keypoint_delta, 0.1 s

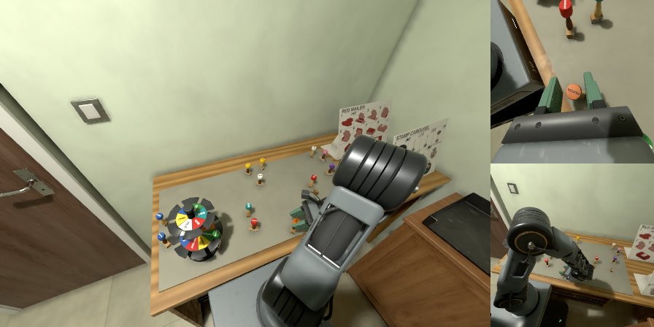R 194 590 338, -76 64 -2, -2 0 100, 38. Base. Camera 674, 0 66 75, 100 0 0

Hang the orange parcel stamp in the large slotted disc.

R500501500500500500500500500 B500500500
